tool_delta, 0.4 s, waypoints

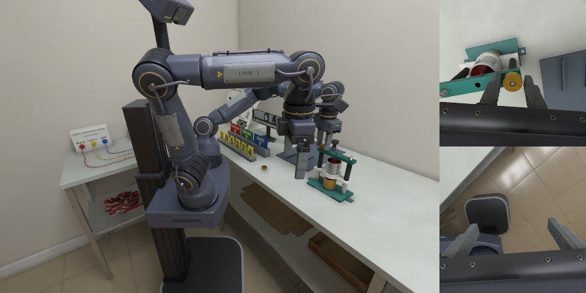R 171 274 461, 0 100 0, -7 0 -100, 110. L 409 398 783, 0 100 0, -23 0 97, 35. Base. Camera 588, -3 43 90, 100 6 0

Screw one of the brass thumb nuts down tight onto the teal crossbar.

L500500500500500393500 B500500500
